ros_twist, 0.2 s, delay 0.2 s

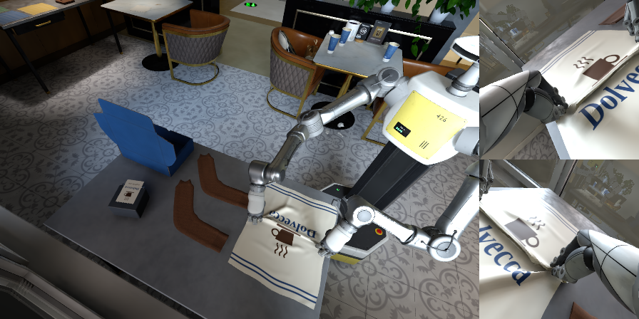R 812 -93 16, -7 7 -99, 66 75 1, 0, tips 17 42 134, 27 53 135, 6 54 134, -11 51 131. L 655 134 16, 5 -10 -99, -94 -35 -1, 0, tips 18 -47 132, 26 -52 135, 5 -55 135, -11 -51 132. Base. Camera 1164 236 947, -37 -54 -76, -87 50 6

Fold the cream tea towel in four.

right_twist: {linear: {x: 0.002, y: -0.001, z: 0.045}, angular: {x: 0.00, y: 0.00, z: 0.00}}
right_gripper: {position: 0.000}
right_thumb: {thumb_x: 0.000, thumb_y: 0.000, thumb_z: 0.000}
right_index: {index_x: 0.000, index_y: 0.000, index_z: 0.000}
right_middle: {middle_x: 0.000, middle_y: 0.000, middle_z: 0.000}
right_ring: {ring_x: 0.000, ring_y: 0.000, ring_z: 0.000}
left_twist: {linear: {x: -0.001, y: 0.000, z: 0.042}, angular: {x: 0.00, y: 0.00, z: 0.00}}
left_gripper: {position: 0.000}
left_thumb: {thumb_x: 0.000, thumb_y: 0.000, thumb_z: 0.000}
left_index: {index_x: 0.000, index_y: 0.000, index_z: 0.000}
left_middle: {middle_x: 0.000, middle_y: 0.000, middle_z: 0.000}
left_ring: {ring_x: 0.000, ring_y: 0.000, ring_z: 0.000}
cmd_vel: {linear: {x: 0.000, y: 0.000}, angular: {z: 0.00}}
